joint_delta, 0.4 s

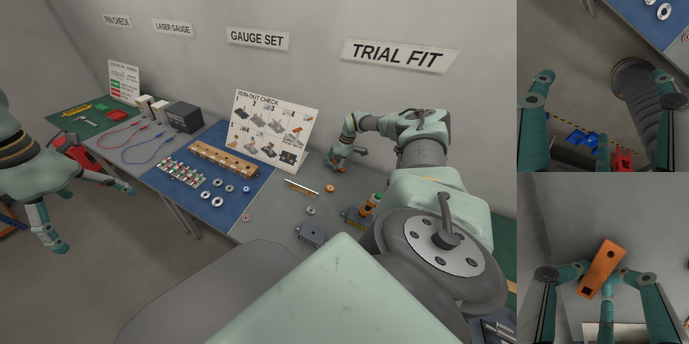R joints 85 74 -119 55 -90 72 50, 384 -690 17, 0 0 -100, 5 100 0, 20, tips 0 -28 146, 6 12 139, -5 12 139. L joints 107 36 -90 108 -113 117 -57, 456 150 291, 0 1 -100, 0 -100 -1, 142, tips 0 82 147, 71 -41 147, -71 -41 147. Torso joints 361. Base. Camera 92 -47 615, 57 -38 -73, -55 -83 0

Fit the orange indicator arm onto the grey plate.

R689622513728271687581485t500532483i484482485m516482484 L500502500502500500500500 B500500500
